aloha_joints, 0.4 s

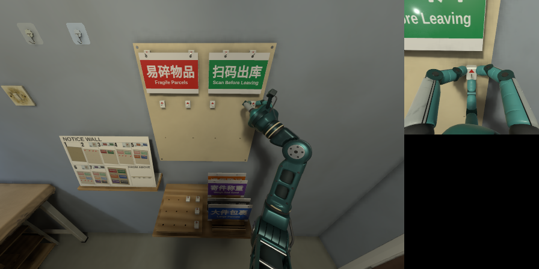R joints -56 52 102 77 -61 85, 280 598 532, 8 100 4, 87 -5 -49, 20, tips 0 -18 151, 16 9 151, -15 9 150. Torso joints 594. Base. Head 86 33. Camera 37 92 734, 6 84 -55, 100 -7 0
[-0.981, 0.904, 1.786, 1.346, -1.070, 1.486, 0.13, 0.000, -0.018, 0.151, 0.016, 0.009, 0.151, -0.015, 0.009, 0.150, 0.594, 0.000, 0.000, 0.000, 1.501, 0.576]

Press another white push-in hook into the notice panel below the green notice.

[-0.975, 0.898, 1.799, 1.349, -1.075, 1.495, 0.13, 0.000, -0.020, 0.151, 0.017, 0.009, 0.152, -0.017, 0.009, 0.151, 0.594, 0.000, 0.000, -0.001, 1.500, 0.576]
